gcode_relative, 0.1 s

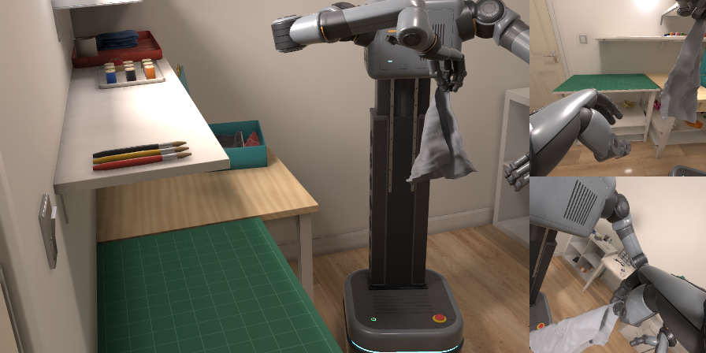R 423 26 1184, -13 16 -98, -54 82 20, 0, tips 13 45 120, 24 53 123, 6 56 124, -13 51 121. L 568 188 984, -47 -42 -78, -52 84 -14, 40, tips 17 -18 123, 26 -75 125, 6 -75 125, -15 -76 121. Base. Camera 1978 -335 1581, -92 -8 -38, -6 100 -6

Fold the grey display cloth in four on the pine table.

M100 (base) 0.2 0.0 -0.2
